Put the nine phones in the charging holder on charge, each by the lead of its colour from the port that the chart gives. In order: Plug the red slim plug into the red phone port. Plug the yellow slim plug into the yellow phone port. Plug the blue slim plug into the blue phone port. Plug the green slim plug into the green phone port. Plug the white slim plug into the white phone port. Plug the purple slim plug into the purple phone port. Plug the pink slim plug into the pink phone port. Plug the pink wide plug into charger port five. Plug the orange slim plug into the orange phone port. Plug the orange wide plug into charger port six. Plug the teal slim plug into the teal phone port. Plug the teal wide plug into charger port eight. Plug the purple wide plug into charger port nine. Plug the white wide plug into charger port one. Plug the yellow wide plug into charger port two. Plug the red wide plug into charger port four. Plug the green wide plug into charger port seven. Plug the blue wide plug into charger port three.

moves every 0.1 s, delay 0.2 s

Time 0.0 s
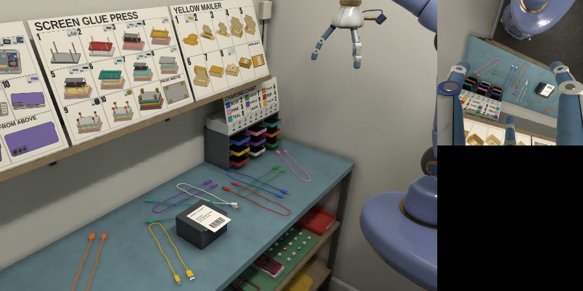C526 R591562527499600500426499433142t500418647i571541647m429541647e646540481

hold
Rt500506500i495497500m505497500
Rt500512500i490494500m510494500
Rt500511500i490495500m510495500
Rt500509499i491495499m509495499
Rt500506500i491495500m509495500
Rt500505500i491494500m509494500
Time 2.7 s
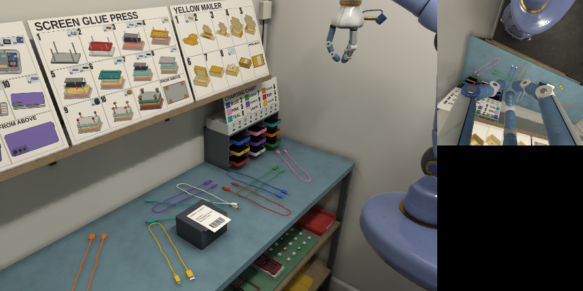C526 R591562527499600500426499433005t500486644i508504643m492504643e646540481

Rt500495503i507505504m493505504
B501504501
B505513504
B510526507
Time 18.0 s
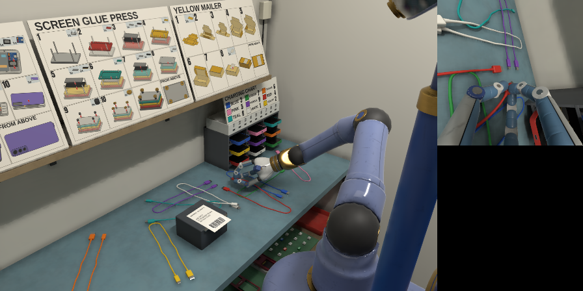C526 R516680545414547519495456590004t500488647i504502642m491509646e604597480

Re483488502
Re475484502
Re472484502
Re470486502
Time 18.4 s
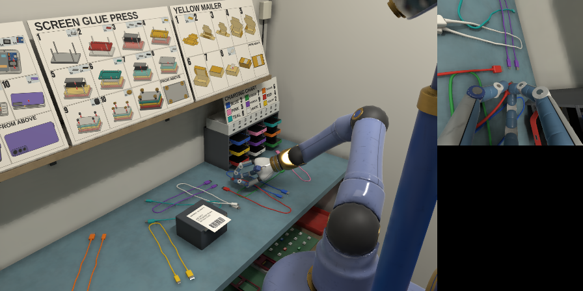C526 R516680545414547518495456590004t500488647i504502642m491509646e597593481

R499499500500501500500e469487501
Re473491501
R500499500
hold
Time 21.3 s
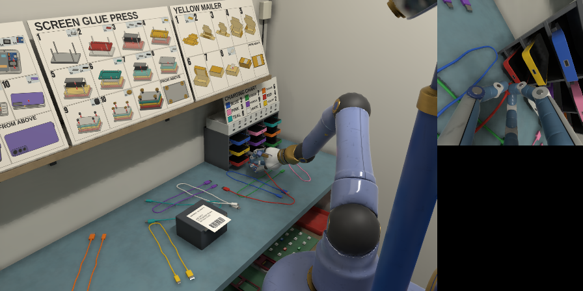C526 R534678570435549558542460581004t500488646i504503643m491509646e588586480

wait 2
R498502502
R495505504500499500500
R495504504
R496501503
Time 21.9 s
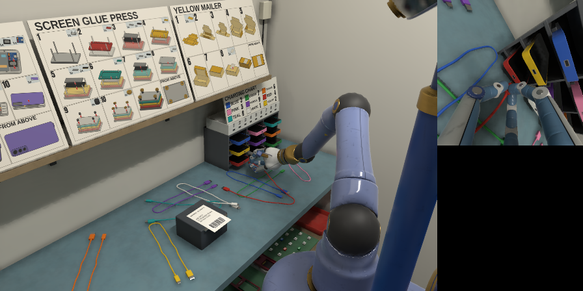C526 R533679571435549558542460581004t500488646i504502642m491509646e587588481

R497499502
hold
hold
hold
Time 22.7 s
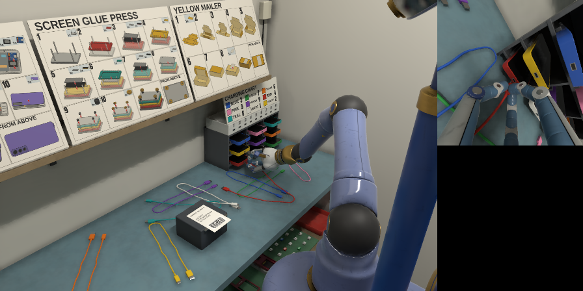C526 R531679572434549557541460582004t500488646i504502642m491509646e586588482

R499499500501501501500
R498499501
R497499502500501501500
R497499502
R498500502t500508496i497499498m508491495
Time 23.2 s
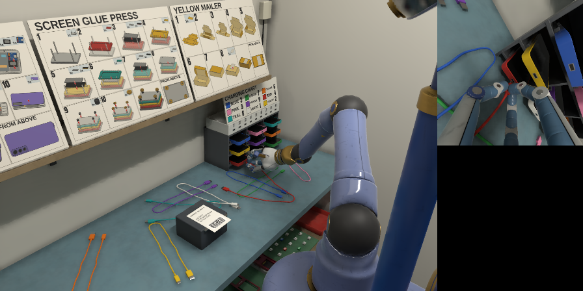C526 R530679573435548559543460581004t500488646i504502642m491509646e586589482

R498501502
R498501502
R498500502
Rt500509495i497498498m510491493
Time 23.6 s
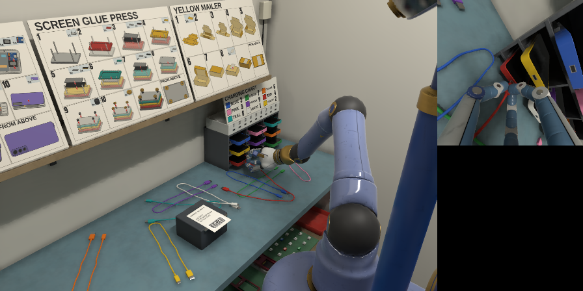C526 R530679573435548559543460581004t500488646i504502642m490509646e586589482

R498500501t500510495i496497497m511490492
Rt500511494i494497496m513489491
R498501501
hold
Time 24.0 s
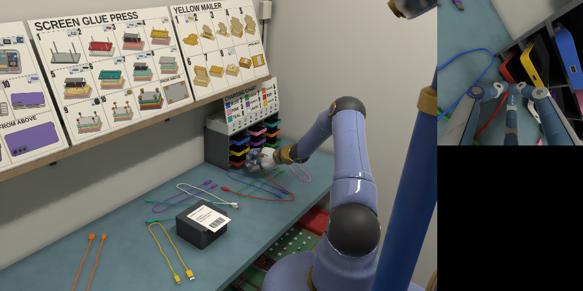C526 R530679573435548559543460581003t500488646i503502642m491509646e586590482

Ri495497497
R498500501
hold
hold
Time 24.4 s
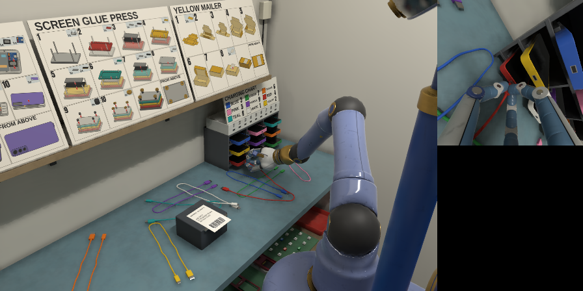C526 R530679573435548559543460581003t500488646i503502641m491509646e586590482

hold
R498500500
R497500500
R497500500
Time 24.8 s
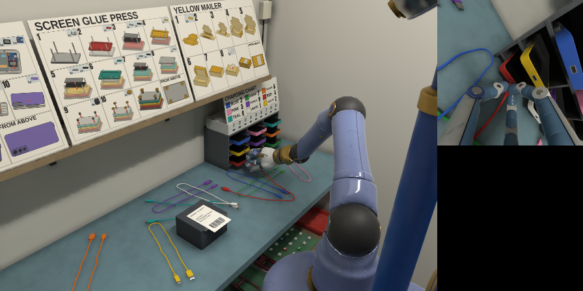C526 R530679573435548559543460581003t500489646i503502641m491509646e586590482

hold
hold
hold
hold
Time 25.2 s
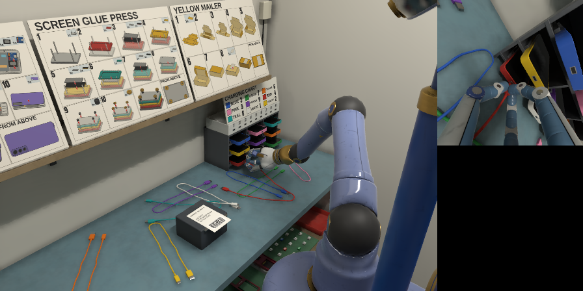C526 R530679573435548559543460581003t500489646i503502641m491509646e586589482

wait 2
R497501501
R496501502
hold
R495500502
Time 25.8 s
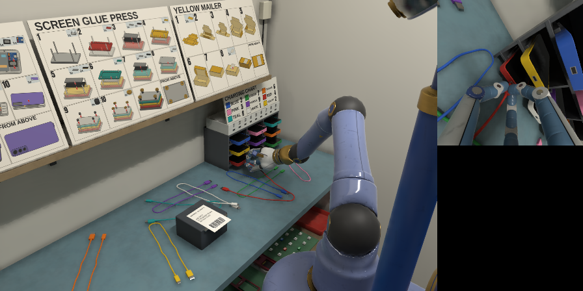C526 R529679573435548559543460581003t500489646i503502641m491509646e586590482

R495500503
R494501504
R494501504
hold
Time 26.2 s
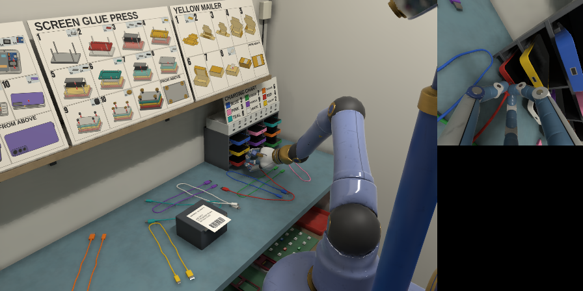C526 R529679574435548559543460581003t500489646i503502641m491509646e585590483

Ri496497498m514489491
hold
hold
R498500500
R500500499t500508496i497498498m511492493
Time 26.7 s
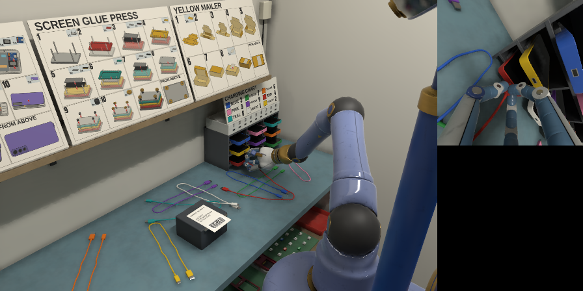C526 R529679574435548559543460581003t500489646i503502641m491509646e585590483

R501500500t500503499i499499499m504497498
R500500500t500499500i500500499m499500500
Rt500499500i501500500
Rt500498500i502501500m498500500
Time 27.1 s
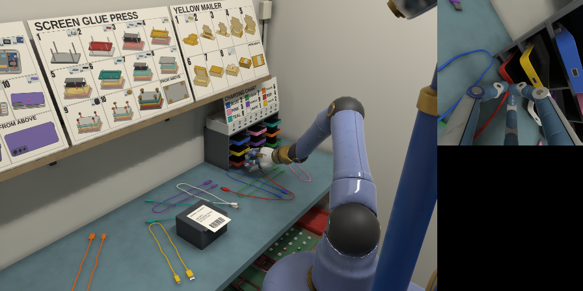C526 R529679574435548559543460581005t500488646i504503642m490510646e585590483

Rt500498499i502502500
Rt500494500i506504502m494502500
Rt500492500i511506503m491502500
Ri511506504m493501500
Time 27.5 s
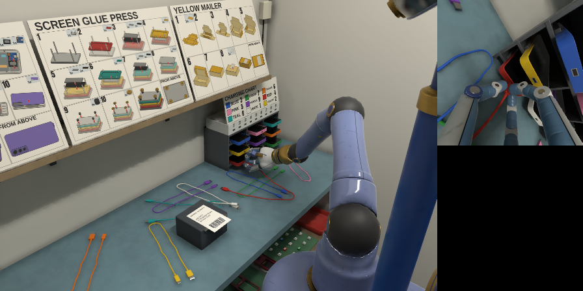C526 R529679574435548559543460581011t500484646i506504642m487511646e585590483

Ri509504503
Ri505503502
Ri503502501
Ri503502501
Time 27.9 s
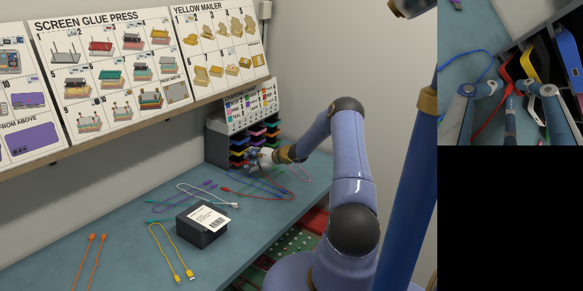C526 R529679574435548559543460581028t500478646i519511646m481512646e585590483

Ri503501501
Ri503501501
hold
R502500498
R505500495i503502501
R510499492i501501500
R512500490i499500500
R510500492
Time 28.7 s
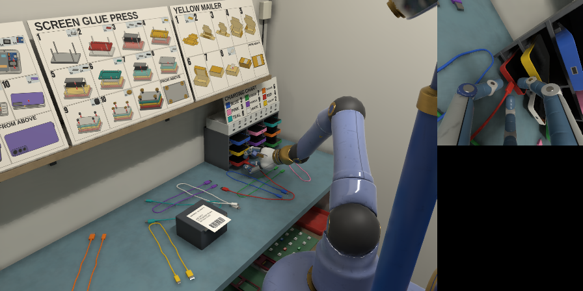C526 R530679572434547559543460581030t500478646i521512647m481512646e587589482

R507500495
R504500497
hold
hold
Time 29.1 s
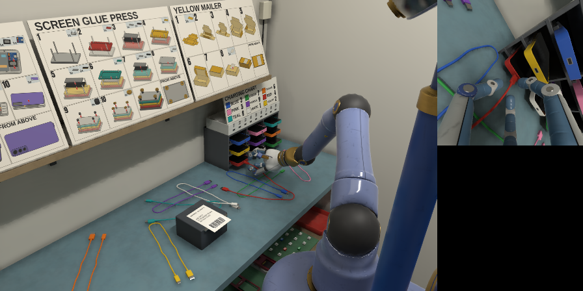C526 R534679569435548559543460581029t500478646i520512647m481512646e589587480

hold
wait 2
R506495494501500500500t500504501i496497500m503498501
R513489488
R521482481501500499500t500504500i495497500m504497500
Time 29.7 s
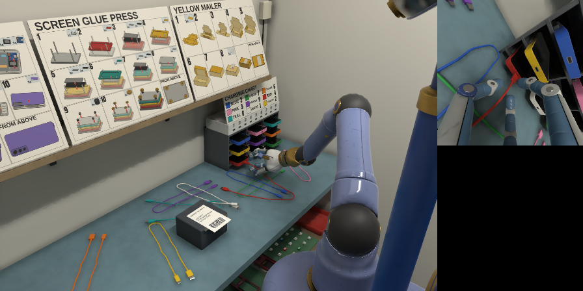C526 R535678568435547559543459580028t500479646i519511647m481511647e589586480

R526479477501500498500t500505500i495497500m505497500
R524479477501499499500t500503499i496498498m504497498
R520482481501499499500t500506497i493496496m508495496
R516487486t500501500i499499500m502499500
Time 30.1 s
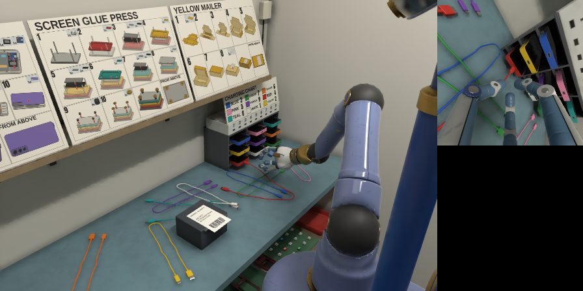C526 R547669558436547560543457579014t500485646i512507646m487508646e593576471

R511491490t500503499i496498499m504498499
R506495495t500503499i496498498m504498498
Rt500499501i502501501m498501501
hold
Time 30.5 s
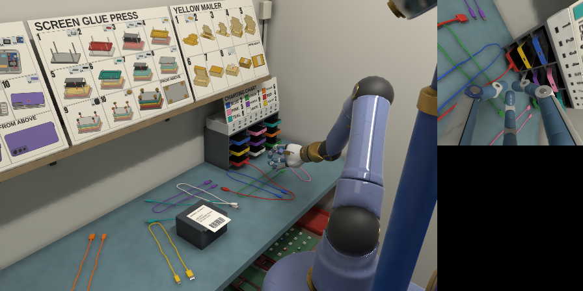C526 R551666555436547560542456579005t500488645i509505644m491505645e594571466

hold
R499500500
R492499499501497500500
R475496496503491500500
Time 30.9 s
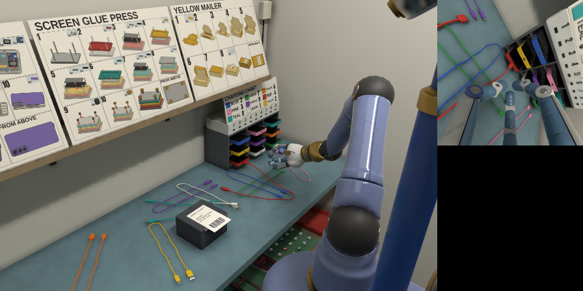C526 R550666554435547560542456580012t500486646i512507646m488507646e594571466

R451492489505483499500
R428489479506474499500
R409487465507465499500
R398487447508457499500e460504511
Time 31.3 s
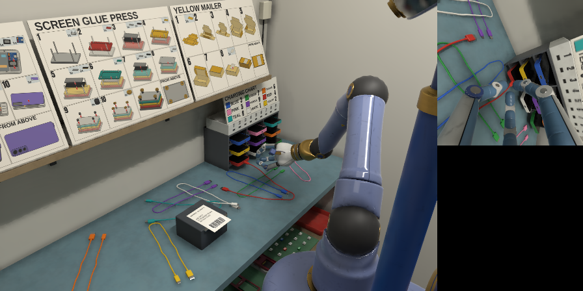C526 R529662549423545545521450584012t500486646i512507646m488507646e588572469

R394489426509450499500e452504509
R399492407509446498500
R413496392509442496500
R433500385509440494500
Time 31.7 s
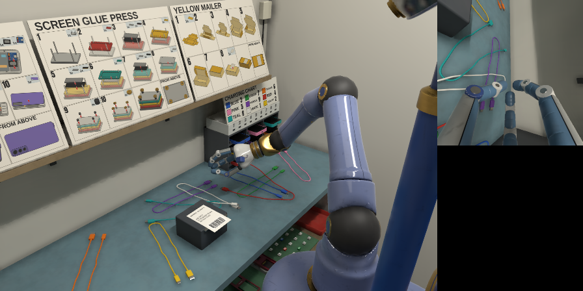C526 R483657517411544488461440569012t500486646i512507646m488507646e568573473

R454504386510440492500
R473508395512442490500
R487509409513446489500e445506478
R496508426514451489500e452507475
